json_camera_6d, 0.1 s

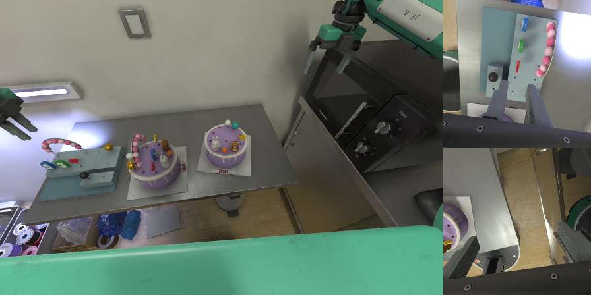R 337 -260 559, -1 61 79, 100 -5 5, 110. L -603 -47 522, 1 62 79, -12 -78 61, 26. Base. Camera 632, 0 -61 -79
{"right": {"position": [0.337, -0.260, 0.559], "rotation": [-0.069, -0.788, 0.611, 0.998, -0.050, 0.048], "gripper": 0.110}, "left": {"position": [-0.603, -0.047, 0.522], "rotation": [-0.993, 0.098, -0.070, -0.121, -0.781, 0.612], "gripper": 0.026}, "base": [0.000, 0.000, 0.000]}

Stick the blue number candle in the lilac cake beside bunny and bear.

{"right": {"position": [0.337, -0.260, 0.559], "rotation": [-0.069, -0.788, 0.612, 0.998, -0.049, 0.049], "gripper": 0.110}, "left": {"position": [-0.652, -0.033, 0.535], "rotation": [-0.992, 0.100, -0.082, -0.129, -0.781, 0.611], "gripper": 0.026}, "base": [0.000, 0.000, 0.000]}
